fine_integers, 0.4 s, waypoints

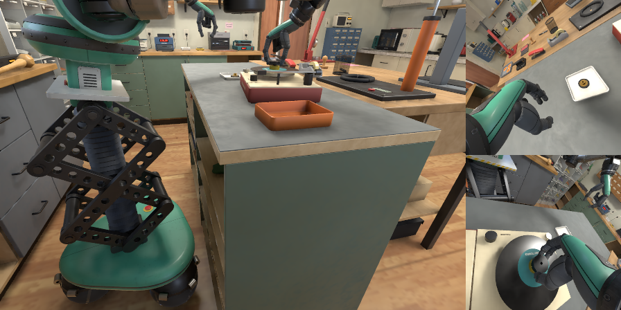R 580 -141 968, 0 0 -100, -43 90 0, 31, tips 14 23 124, 24 69 125, 7 68 125, -10 43 56, -22 42 51. L 500 298 1048, -1 0 -100, -100 0 1, 35, tips 15 -22 124, 24 -72 125, 6 -72 125, -10 -40 66, -21 -39 60. Base. Camera 18 -861 1057, 42 78 -47, 88 -47 1
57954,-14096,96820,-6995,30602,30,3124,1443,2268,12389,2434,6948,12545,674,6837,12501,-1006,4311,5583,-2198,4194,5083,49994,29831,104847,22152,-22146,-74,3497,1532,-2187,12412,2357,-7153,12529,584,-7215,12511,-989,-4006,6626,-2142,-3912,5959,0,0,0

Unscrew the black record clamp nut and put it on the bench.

57796,-14404,96880,-8611,30279,-4,1647,1785,4765,11687,2179,5244,12041,575,5372,11963,-1018,4336,5571,-2160,4195,5073,49975,29736,104868,22148,-22147,-79,3502,1545,-2170,12414,2351,-7132,12539,581,-7234,12517,-994,-4013,6653,-2109,-3890,6009,25,-10,2
